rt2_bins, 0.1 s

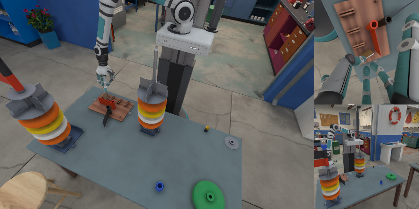R 333 -423 169, 20 7 -98, 33 -94 0, 18, tips 0 -17 147, 113 -37 129, 10 14 147, -10 14 147, -108 -35 133. Base. Camera 1007 197 913, -65 -19 -74, -37 93 8

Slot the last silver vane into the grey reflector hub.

0 127 123 123 128 128 123 226 128 128 128 128 128 128 128 128 128 128 128 128 128 128 128 128 128 128
